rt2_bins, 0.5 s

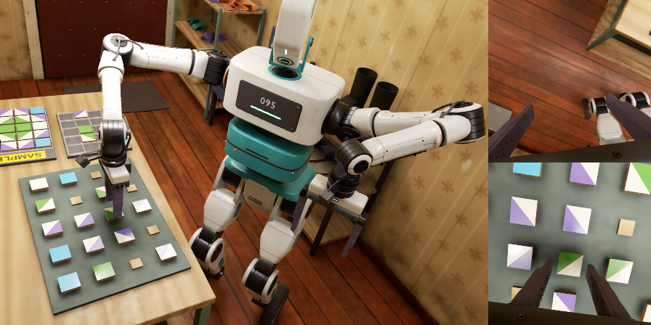R 488 -270 59, 0 0 -100, -50 -87 0, 60. L 374 303 216, 0 0 -100, 0 -100 0, 128. Base. Camera 1168 379 971, -74 -30 -60, -49 86 17

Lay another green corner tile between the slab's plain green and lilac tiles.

0 128 128 116 128 128 128 136 128 128 128 128 128 128 0 128 128 128
